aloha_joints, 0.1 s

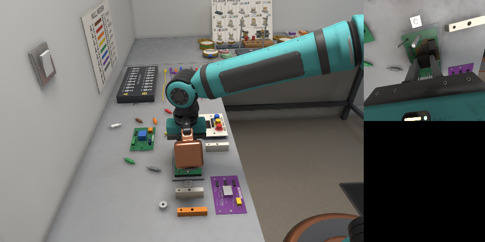R joints -1 0 112 0 67 -111, 638 10 843, 0 0 -100, -93 -37 0, 27. Base. Camera 422 576 1372, 31 -77 -56, -94 -35 -4
[-0.018, 0.007, 1.952, -0.003, 1.176, -1.934, 0.25, 0.000, 0.000, 0.000]

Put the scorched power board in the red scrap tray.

[-0.018, -0.007, 1.915, -0.004, 1.228, -1.935, 0.18, 0.000, 0.000, 0.000]
